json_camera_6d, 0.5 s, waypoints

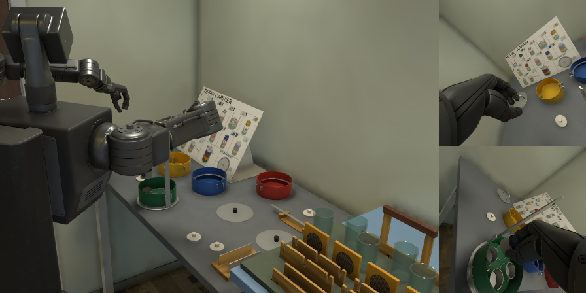R -260 93 1632, 15 86 49, 18 -51 84, 0, tips 13 35 104, 20 46 105, 5 46 105, -8 36 47, -18 35 43. L -347 -137 1689, 9 84 53, -52 50 -70, 12, tips 12 -27 105, 20 -51 105, 5 -51 105, -8 -33 56, -18 -32 50. Base. Camera 820, 2 -93 -38
{"right": {"position": [-0.260, 0.093, 1.632], "rotation": [-0.971, 0.040, 0.235, 0.181, -0.514, 0.838], "gripper": 0.000, "thumb": [0.013, 0.035, 0.104], "index": [0.020, 0.046, 0.105], "middle": [0.005, 0.046, 0.105], "ring": [-0.008, 0.036, 0.047], "little": [-0.018, 0.035, 0.043]}, "left": {"position": [-0.347, -0.137, 1.689], "rotation": [0.851, 0.210, -0.481, -0.517, 0.498, -0.696], "gripper": 0.012, "thumb": [0.012, -0.027, 0.105], "index": [0.020, -0.051, 0.105], "middle": [0.005, -0.051, 0.105], "ring": [-0.008, -0.033, 0.056], "little": [-0.018, -0.032, 0.050]}, "base": [0.000, 0.000, 0.000]}

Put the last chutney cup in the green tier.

{"right": {"position": [-0.220, 0.101, 1.667], "rotation": [-0.978, 0.050, 0.204, 0.150, -0.515, 0.844], "gripper": 0.000, "thumb": [0.014, 0.051, 0.097], "index": [0.018, 0.037, 0.102], "middle": [0.004, 0.037, 0.100], "ring": [-0.008, 0.035, 0.048], "little": [-0.018, 0.035, 0.043]}, "left": {"position": [-0.347, -0.137, 1.689], "rotation": [0.851, 0.211, -0.481, -0.517, 0.498, -0.696], "gripper": 0.012, "thumb": [0.012, -0.027, 0.105], "index": [0.020, -0.051, 0.105], "middle": [0.005, -0.051, 0.105], "ring": [-0.008, -0.033, 0.056], "little": [-0.017, -0.032, 0.049]}, "base": [0.000, 0.000, 0.000]}
